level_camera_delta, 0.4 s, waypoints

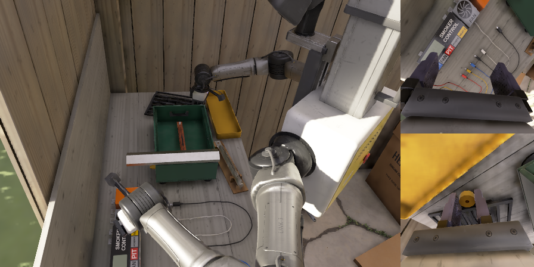R 58 926 1222, 0 100 0, -30 0 -95, 27. L -104 716 481, -14 89 44, 80 -16 58, 94. Base. Camera 965, 4 66 75, 100 -6 0

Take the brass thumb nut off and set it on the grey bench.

R500513499500498499473 L499500500499500500500 B500500500
